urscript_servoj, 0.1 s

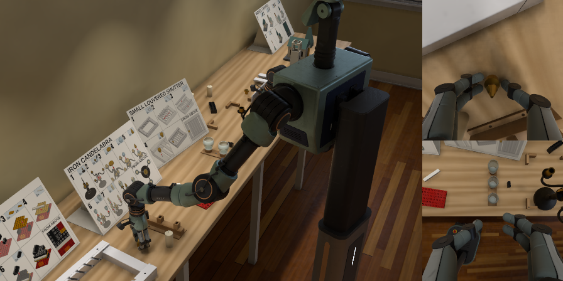R joints 3 -6 126 -5 -108 67, 464 -216 280, 35 2 -94, 32 -94 10, 35, tips 0 -26 146, 12 26 147, -12 25 146. L joints 17 26 52 26 -72 150, 464 471 17, 1 0 -100, 97 -24 1, 30, tips 0 23 145, 12 -23 146, -12 -24 146. Torso joints 871. Base. Camera -748 1373 1424, 58 -61 -54, -73 -69 0
servoj([0.0518, -0.1014, 2.2055, -0.0787, -1.8932, 1.1740]) # right
rq_move(185) # right
set_thumb([0.000, -0.026, 0.146]) # right
set_index([0.012, 0.026, 0.147]) # right
set_middle([-0.012, 0.025, 0.146]) # right
servoj([0.2972, 0.4472, 0.9057, 0.4513, -1.2573, 2.6180]) # left
rq_move(195) # left
set_thumb([0.000, 0.023, 0.145]) # left
set_index([0.012, -0.023, 0.146]) # left
set_middle([-0.012, -0.024, 0.146]) # left
set_torso([0.871])
set_base([0.000, 0.000, 0.0000])

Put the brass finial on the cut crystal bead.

servoj([0.0522, -0.1027, 2.2059, -0.0803, -1.8938, 1.1730]) # right
set_index([0.012, 0.026, 0.146]) # right
servoj([0.2981, 0.4461, 0.9014, 0.4505, -1.2557, 2.6167]) # left
rq_move(211) # left
set_thumb([0.000, 0.018, 0.145]) # left
set_index([0.012, -0.019, 0.146]) # left
set_middle([-0.012, -0.020, 0.146]) # left
set_base([0.000, 0.000, 0.0002])
